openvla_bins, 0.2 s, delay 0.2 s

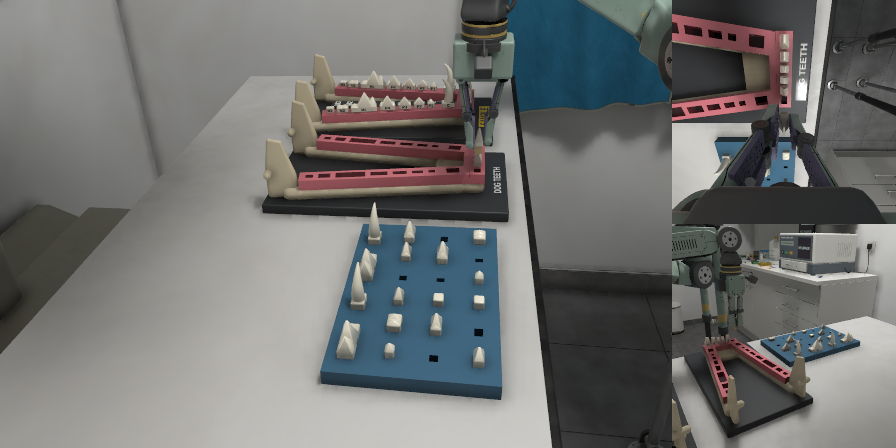R 221 -141 995, 7 85 52, 98 4 -20, 12. Camera 538, -7 -85 -52

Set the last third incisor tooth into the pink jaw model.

128 128 128 128 128 128 18
